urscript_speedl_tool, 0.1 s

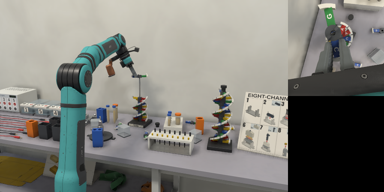R -56 270 1563, 46 89 8, 18 0 -98, 13. Base. Camera 590, 0 25 97, 100 1 0

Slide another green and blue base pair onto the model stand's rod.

speedl(in_tool([-0.011, 0.001, 0.024, 0.00, 0.00, 0.00]), a=5)
rq_move(254)
set_base([0.000, 0.000, 0.00])
